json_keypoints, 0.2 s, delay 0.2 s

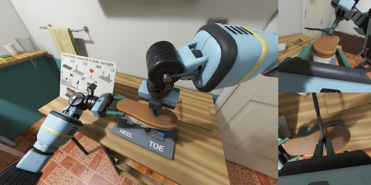R 459 -92 179, 24 -9 -97, -46 -89 -3, 12. L 516 34 140, -22 -98 -1, -98 22 -1, 76. Base. Camera 216 -7 467, 77 -7 -64, -8 -100 0
{"right": {"points": [430.6, -81.8, 295.2, 466.2, -78.4, 179.5, 451.7, -106.5, 178.6]}, "left": {"points": [542.0, 150.7, 142.1, 469.0, 44.1, 139.9, 562.4, 23.2, 141.1]}, "base": [0.0, 0.0, 0.000]}

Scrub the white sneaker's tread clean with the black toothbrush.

{"right": {"points": [459.9, -100.8, 291.9, 493.1, -102.8, 176.1, 483.9, -120.5, 175.5]}, "left": {"points": [542.8, 150.0, 142.0, 474.2, 42.6, 139.6, 558.1, 23.5, 141.1]}, "base": [0.1, 0.2, 0.000]}
